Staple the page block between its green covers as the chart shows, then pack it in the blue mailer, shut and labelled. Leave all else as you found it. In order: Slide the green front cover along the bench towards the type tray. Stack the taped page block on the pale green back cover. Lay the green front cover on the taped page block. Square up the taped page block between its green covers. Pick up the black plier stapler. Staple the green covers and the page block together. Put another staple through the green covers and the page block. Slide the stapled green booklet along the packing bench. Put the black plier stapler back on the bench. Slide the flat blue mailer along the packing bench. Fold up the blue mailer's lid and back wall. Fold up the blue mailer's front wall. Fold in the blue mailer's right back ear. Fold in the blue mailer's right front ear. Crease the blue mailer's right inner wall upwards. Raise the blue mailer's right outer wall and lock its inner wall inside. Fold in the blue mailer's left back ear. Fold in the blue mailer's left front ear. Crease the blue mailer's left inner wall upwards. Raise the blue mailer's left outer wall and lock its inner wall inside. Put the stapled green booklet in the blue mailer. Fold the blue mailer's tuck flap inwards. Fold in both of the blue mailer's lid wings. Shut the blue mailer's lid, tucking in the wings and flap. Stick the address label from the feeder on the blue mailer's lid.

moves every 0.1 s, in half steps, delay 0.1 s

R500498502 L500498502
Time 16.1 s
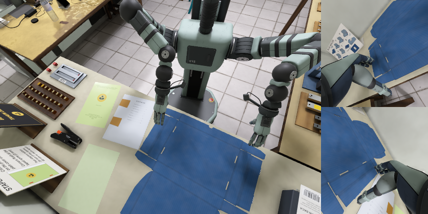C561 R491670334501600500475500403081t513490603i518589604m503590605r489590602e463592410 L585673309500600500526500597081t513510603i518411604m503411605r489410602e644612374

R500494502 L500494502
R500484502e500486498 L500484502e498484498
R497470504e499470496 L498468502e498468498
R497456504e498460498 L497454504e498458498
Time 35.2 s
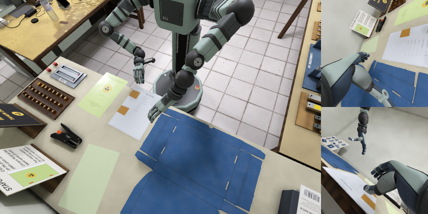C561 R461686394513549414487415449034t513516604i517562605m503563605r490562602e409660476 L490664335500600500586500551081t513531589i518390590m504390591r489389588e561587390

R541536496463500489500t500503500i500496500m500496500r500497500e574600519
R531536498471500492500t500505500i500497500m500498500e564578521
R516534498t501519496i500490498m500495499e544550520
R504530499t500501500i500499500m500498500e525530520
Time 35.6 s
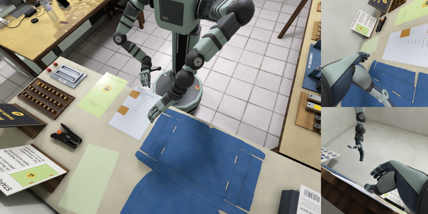C561 R467693393515531406482407467026t513521604i517558605m503560605r490560602e420674479 L490664335500600500586500551081t513531589i518390590m504390591r489389588e561587390

R500528498t500504499i500497500m500497500e520524519
R501524490t499492502i500504501m500501501e520522515
R503516478e523518505
R506512469e527516498
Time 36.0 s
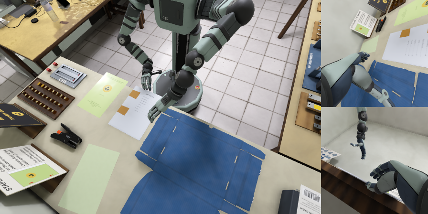C561 R467698391515531406482407467021t513524604i517556605m503558605r490559602e425680484 L490664335500600500586500551081t513531589i518390590m504390591r489389588e561587390

R507510467e528514490
R504508474
hold
hold
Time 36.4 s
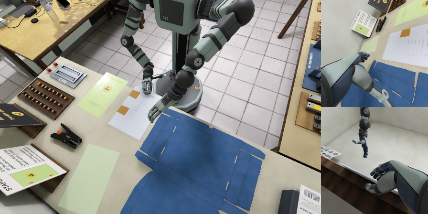C561 R468701385515531406482407467025t512521605i517558605m503559605r490559602e430683482 L490664335500600500586500551081t513531589i518390590m504390591r489389588e561587390

hold
R500498502
Rt500503500i500499500m500498500r500498500
Rt500506500i500495500m500494500r500495500
Rr500495500
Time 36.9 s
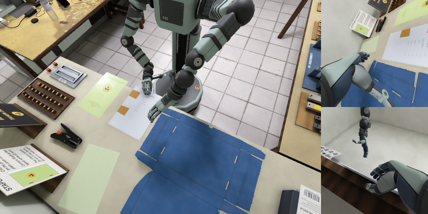C561 R468701385515531406482407467023t512522605i517557605m503558606r490558602e430683482 L490664335500600500586500551081t513531589i518390590m504390591r489389588e561587390

Rt500505500i500495500m500494500r500495500
Rt500505500i500495500m500494500r500495500
Rt500505500i500495500m500494500r500495500
Rt500505500i500495500m500494500r500494500
